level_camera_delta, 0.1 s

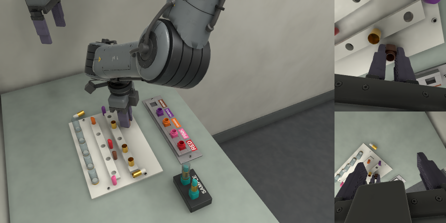R -340 404 781, 0 100 0, 11 0 99, 94. L -137 637 640, 1 100 0, 21 0 98, 19. Base. Camera 668, -1 69 73, 100 1 0

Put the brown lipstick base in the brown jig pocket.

L509486510499492501481
